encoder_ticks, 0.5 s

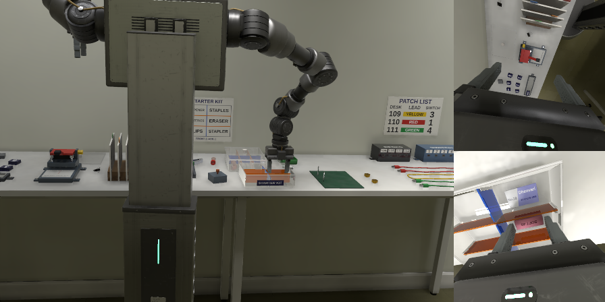R joints 62 51 -113 87 -44 -15 -64, 410 -423 829, 0 -1 -100, 12 -99 1, 61. L joints 141 50 -133 118 -75 27 -116, 440 388 1291, 0 0 -100, -100 -9 0, 109. Torso joints 931. Base. Camera -1426 -158 1431, 96 -2 -27, -1 -100 4
2754,2629,758,3035,1551,1875,1324,61,3658,2616,531,3387,1191,2355,730,109,931,0,0,2048

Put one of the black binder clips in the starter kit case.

2927,2699,779,3232,1368,1887,1450,73,3450,2648,564,3418,1275,2162,1187,84,932,0,0,2048
